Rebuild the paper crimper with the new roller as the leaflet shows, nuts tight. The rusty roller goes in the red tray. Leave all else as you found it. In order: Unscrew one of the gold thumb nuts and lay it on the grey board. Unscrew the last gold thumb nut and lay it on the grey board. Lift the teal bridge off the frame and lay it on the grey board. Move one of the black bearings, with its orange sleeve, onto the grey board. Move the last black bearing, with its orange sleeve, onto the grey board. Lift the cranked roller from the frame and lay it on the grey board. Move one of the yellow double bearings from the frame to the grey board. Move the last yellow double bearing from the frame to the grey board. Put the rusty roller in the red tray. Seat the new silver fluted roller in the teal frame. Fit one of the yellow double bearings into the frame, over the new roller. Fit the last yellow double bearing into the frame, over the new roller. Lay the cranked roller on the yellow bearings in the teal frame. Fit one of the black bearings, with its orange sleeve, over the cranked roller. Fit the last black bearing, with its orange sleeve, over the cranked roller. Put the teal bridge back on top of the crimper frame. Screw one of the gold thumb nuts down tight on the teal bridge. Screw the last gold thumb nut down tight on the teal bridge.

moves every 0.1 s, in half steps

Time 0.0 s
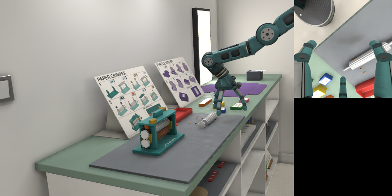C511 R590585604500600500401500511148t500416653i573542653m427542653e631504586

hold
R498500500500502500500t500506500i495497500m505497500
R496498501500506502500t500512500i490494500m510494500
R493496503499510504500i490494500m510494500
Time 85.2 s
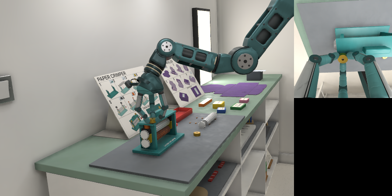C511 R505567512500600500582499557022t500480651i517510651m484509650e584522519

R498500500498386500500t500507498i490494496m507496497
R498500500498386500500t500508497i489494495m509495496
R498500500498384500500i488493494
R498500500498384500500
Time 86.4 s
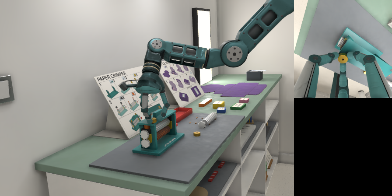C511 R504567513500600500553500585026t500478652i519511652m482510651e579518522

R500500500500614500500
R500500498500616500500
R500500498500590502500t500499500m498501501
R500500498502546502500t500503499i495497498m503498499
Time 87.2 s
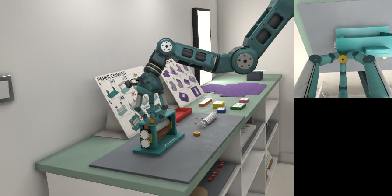C511 R504567513501600501582499557023t500480651i517510651m483510651e583522519

R500500500498386500500t500506498i491495496m508496497
R500500500498386500500t500507497i490494495m509495496
R500500500498386500500t500508497i489494495m510494496
R500500500498386500500m510494495
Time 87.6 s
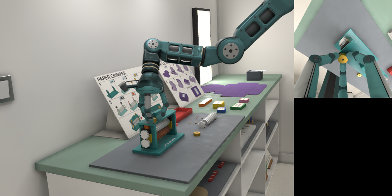C511 R504567513500600500516500599023t500480651i517510651m483510651e573512523

R500500500498410500500t500504499i494497498m505497498
R500500498500452500500t500499500i501500500m499500500
R500500498500508500500
R500500500500564500500
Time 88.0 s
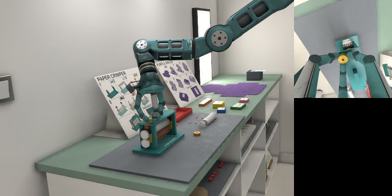C511 R504567512500600500479500598025t500479651i518510651m482511651e566504524

R500500500500602500500
R502500500500616500500
R502500500500616500500
R500500498500616500500
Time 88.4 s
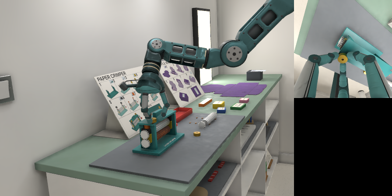C511 R504567513500600500544500590026t500478651i518510651m482510651e579518522

R500500498500616500500
R500500500502614500500
R500500500502590502500
R498500498502548502500t500502500
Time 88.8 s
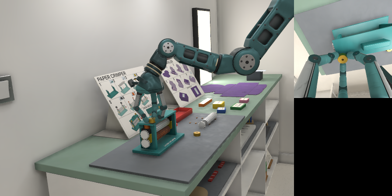C511 R504567513500600500597500525026t500478651i518510651m482510651e586524517

Rt500502499
hold
hold
R500500500500498500500t500500501i498499500m501499500
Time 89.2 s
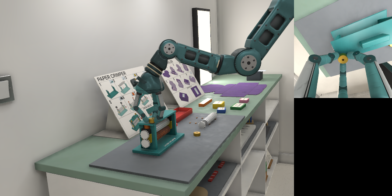C511 R504567513500600500598500519025t500479651i518511651m482510651e586524516

R502500500500490500500t500503499i494497498m506497498
R502500500500452500500t500505499i492495497m508496497
R500500500500414498500
R500500500500392500500t500507498i492495496
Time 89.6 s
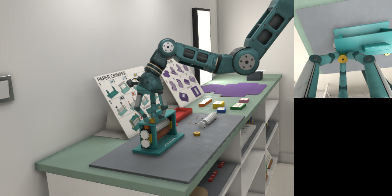C511 R504567512500600501588499548023t500479651i517510651m484509651e584523519

R500500502498386500500t500508497i490494495m508495496
R500500502498386500500i489493495m509495496
R500500500498386500500t500509496i489493494m510494495
R500500500500386500500
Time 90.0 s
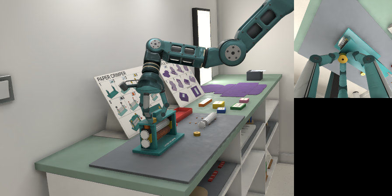C511 R504567513500600500526500597022t500480651i517510651m484509651e575514523

R500500500500394500500t500507497i492495496m507496497
R500500498500430500500t500502499i497498499m502499499
R500500498498476498500t500499500i501500500m499500500
R500500500500538498500t500498500i501501500m499501500
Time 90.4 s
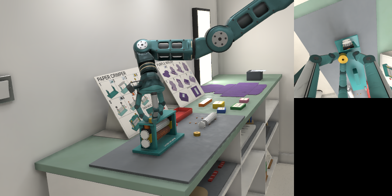C511 R504567513500600500476500597024t500480651i518510652m483510651e566503524

R500500500500588500500
R500500500500612502500
R500500500500616500500
R500500498500614500500
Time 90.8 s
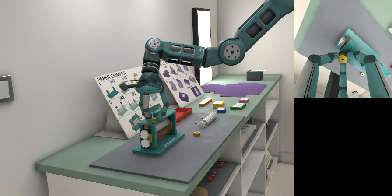C511 R504567513501600500543500590027t500478651i519511651m482510651e577516523

R500500498500616500500
R500500498502616502500t500501500
R500500498502606502500t500501501i500500501m498501501
R500500498500568502500t500500501m500500501
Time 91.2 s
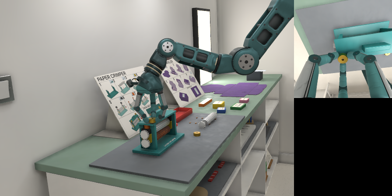C511 R504567513500600500595500531027t500478652i519511652m482511651e585524517

R500500500500518500500t500504499i494497498m505497498
R500500500500458498500t500509497i488493495m512493495
R500500502500412498500t500505498i493496497m507496497
R500500500500392500500t500506498i493496497m507496498
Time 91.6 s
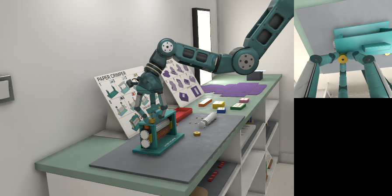C511 R504567513501600500587499549023t500480652i517510652m483510651e584523519

R500500500500386502500t500506497i492495496m508495496
R500500500498386500500t500508496i490494495m510494495
R500500500498386500500t500509496i489494494m511494494
R498500500498386500500i488493494
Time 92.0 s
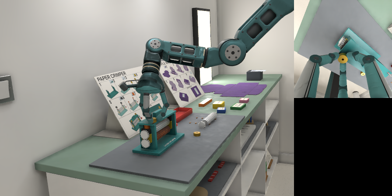C511 R504567513500600501525500597022t500480651i517510651m484509651e574514523

R500500500498394500500t500507497i491495496m508495496
R500498498500430500500t500502499i497498499m503498499
R500498498500476500500t500499500i501500500m499500500
R500500500500538500500t500498500i501501500m499501500
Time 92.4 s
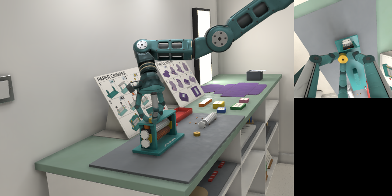C511 R504567513500600500476500597024t500479652i517510652m483510652e566503524

R500500500500588500500
R502500500500612500500
R502500498500616500500
R500500498500614500500
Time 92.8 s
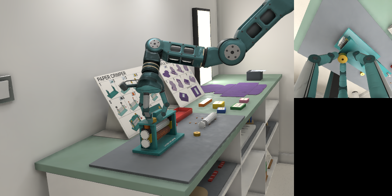C511 R504566513500600500534500594027t500477652i518511652m482510651e577516522

R500500498500616500500
R500500500500616502500t500501500
R500500498502608502500t500498501i499499501m500500501
R500500498502568502500t500501500i498499500m501499500
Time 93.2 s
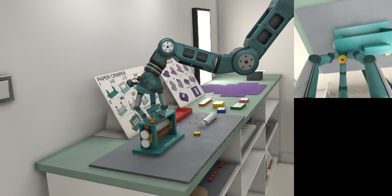C511 R504566513500600500595500531027t500477652i518511652m481511652e585524518

R500500498500518500500t500505498i493496497m507496497
R500502500500458498500t500510496i488493493m512493494
R500500502500412498500t500507497i490494494m509495495
R498500502500390500500t500504498i492496496m505497497
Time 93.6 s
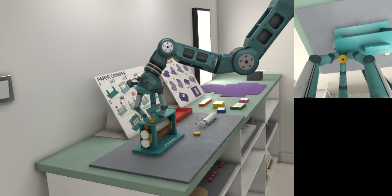C511 R505567512501600500588499548022t500479651i517510651m484509651e584523519

R498498502500386502500t500505498i492495496m507496497
R498498500498386502500t500506497i490494495m508495496
R498500500498386500500t500508497i489494495m510494496
R498498500498386498500
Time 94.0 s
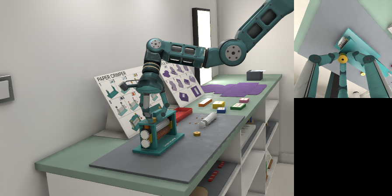C511 R504567513500600501526500597022t500479651i517510651m484509651e575514523

R498498498498392498500t500506498i492495496m507496497
R500498498498428500500t500502499i497498499m502499499
R500498498498476500500t500499500i501500500m499500500
R500500498500538500500
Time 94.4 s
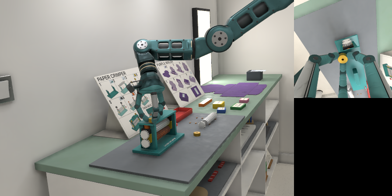C511 R504567513500600500476500597024t500479651i518510652m483510651e566503524

R500500498502586500500
R502500498500610500500
R502500498500614500500
R500500498500616500500m502499499
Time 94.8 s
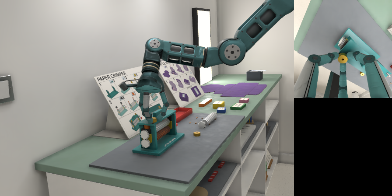C511 R504566513500600500543500590026t500478651i518511652m482510651e577516522

R500502500500616500500
R500502500500616500500m502499499
R500500498500606502500
R498500498500570502500t500501499m503498498
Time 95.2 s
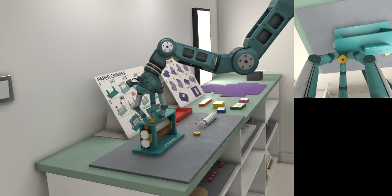C511 R504566513500600500595500531026t500478651i518510651m482510651e585523518

hold
R500500500
R500500500502500500500
Rt500501500
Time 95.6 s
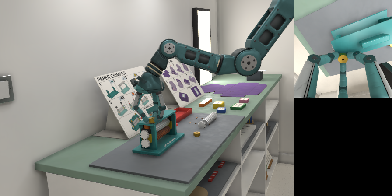C511 R504566512500600500598500520026t500478651i518511652m483510651e586524517

Ri499499499m504498498
Rt500496502i501501501m498501501
Rt500500501i496498499m502499500
Rt500505498i491495496m507496497
R500500500500498500500t500509496i487493494m512493495
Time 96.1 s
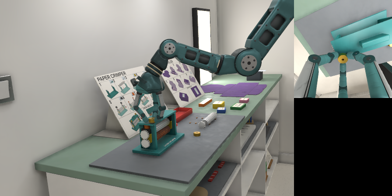C511 R504566512500600500598500520025t500478651i517510651m483510651e586524516

R500500500500492500500m511494495
R500498500500462500500t500503499i493496497m506496497
R500498500500430498500
R498500500498412500500
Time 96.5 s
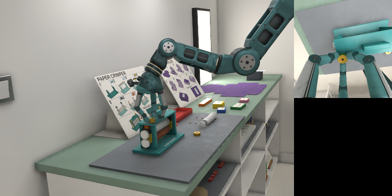C511 R505566513500600501590500544023t500479651i517510651m483510651e585523518

R498500500498408500500t500504498i492495496m507496497
R500498500500408500500t500505498i491495495m509495496
R500500500500408500500t500506497i489494494m510494495
R500500498498408500500
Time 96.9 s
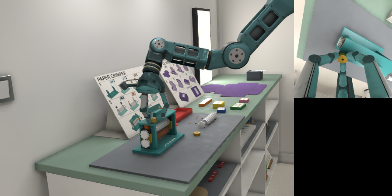C511 R504567513500600501545499589023t500479651i516509651m483510651e578517522

R500498500498414500500i490494495
R500494498498444500500t500506498
R500492498500478500500
Rt500504498i492495496m508495496
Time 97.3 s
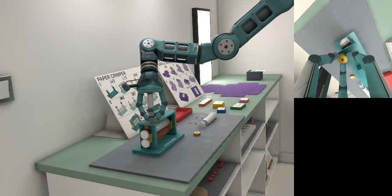C511 R504566513500600500505500600023t500479651i516509651m483510651e571510524

Rt500503499i493496497m506496497
R500498500
Rt500505498i492495496m508495496
Rt500506497i490494495m509494495
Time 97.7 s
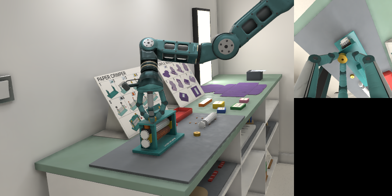C511 R504566513500600500505500600023t500479651i516509651m483510651e571510524

Rt500503499i494496497m506496497
hold
hold
R500490498
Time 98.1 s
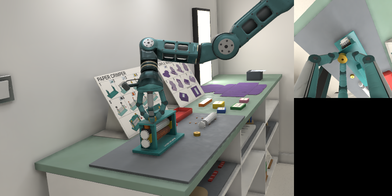C511 R504565513500600500505500600023t500478651i516509651m483510651e571510524

R500480498
R503470496500502500500
R503466494500506500500m506496497
R506470491500512500500m506496497
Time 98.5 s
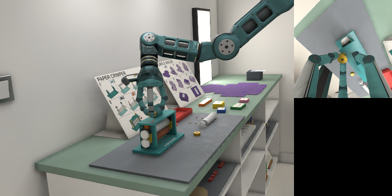C511 R505560512500600500507500600023t500478651i516509651m483510651e571510523

R506480489500516500500t500505498i493495496m507495496
R508490485500522498500t500506498i491495496m508495496
R509496481500526500500t500507497i490494495m510494495
R512504478500530500500
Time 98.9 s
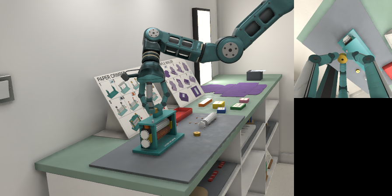C511 R506557509500600500522500598023t500479651i516509651m483510651e574514521

R512512474500534500500
R513518472500536500500
R515524472500536500500m510494495
R515530472500536500500
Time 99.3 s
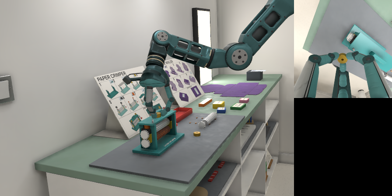C511 R509561503500600500545500589022t500479651i516509651m483510651e581520518

R513536472500538500500
R513542472500538502500
R513548472500536502500
R515556472500536500500
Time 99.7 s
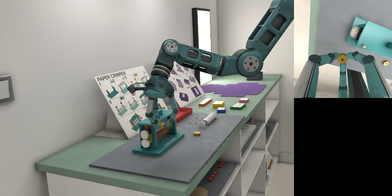C511 R511569498500600500567500574022t500479651i516509651m483510651e588525514

R514562474500534500500
R512566478500530500500
R509568481500526500500
R506566487502518502500
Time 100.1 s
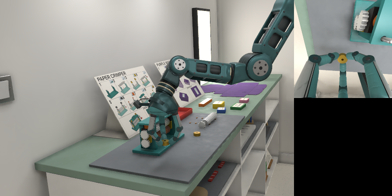C511 R514583493501600500582500557022t500479651i516509651m483510651e593529511

R506558491502512502500
R503544496
R502532498
R500522500t500504498i493495496m508494496
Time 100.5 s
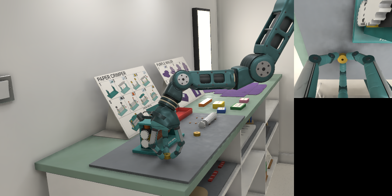C511 R514593492500600500585500553022t500479651i516509651m483510651e594529511

R500516500t500503499i495496497m505496497
R500508500m505496497
Rm505496498
Rm506495497
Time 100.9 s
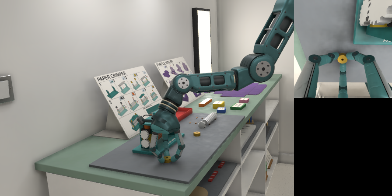C511 R514595492500600500585500553023t500478651i516509651m483510651e594529511

Rm506495497
Rt500503499i496497498m504496498
Rt500501499i499499499m501499499
Rt500499500i501500500m499500500
Ri501501500m499501500
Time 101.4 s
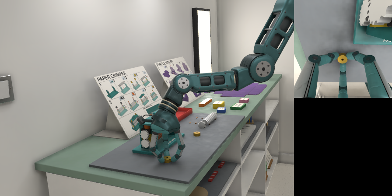C511 R514595492500600500585500553025t500478651i517510651m482510651e594529511

Rt500498500i501501500m498501500
hold
hold
R500490500i503501500m498501500
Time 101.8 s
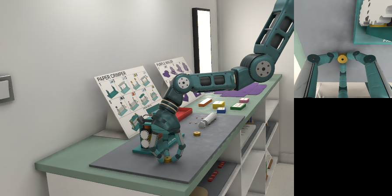C511 R514595492500600500585500553028t500476651i518510651m481511651e594529511

R500478500t500499501i503502501m498501501
R500464500t500498501i504502501m498501501
R500452502t500496501i504503501m496502501
R498436510
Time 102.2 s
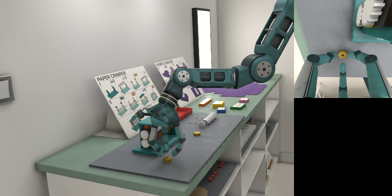C511 R514588492500600500585500553034t500474652i522513652m478512652e595529511

R497426520
R494418536
R494416552
R490422571
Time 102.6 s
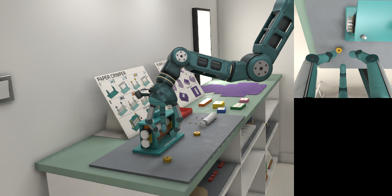C511 R514574497499600500585501553039t500472652i524514652m476514652e593529513

R488434585
R487450593
R487462595
R487476591
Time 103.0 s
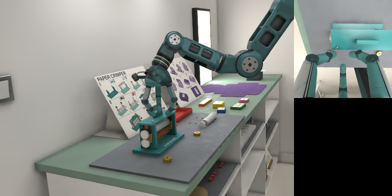C511 R511561514499600500585501553039t500472652i524514652m476514652e588525521

R489486581
R491496565
R493502554500502500500
R496506538
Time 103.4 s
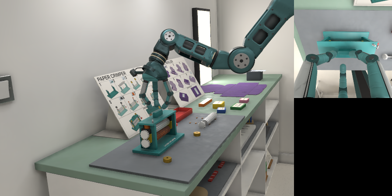C511 R509559531500600500585500552039t500472652i524514652m476514652e585523528

R496506524
R498504510
hold
R500502500
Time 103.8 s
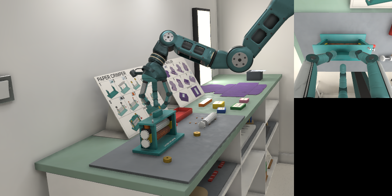C511 R509560534500600500585500552039t500472652i524514652m476514652e585522529

hold
R500500500
hold
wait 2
R498506500
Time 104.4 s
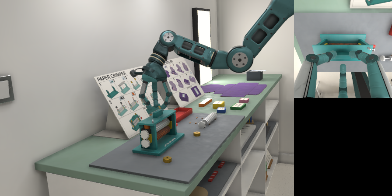C511 R509560534500600500585500552039t500472652i524514652m476514652e585522529

R498514500
R498522498
R500526498
R500524500
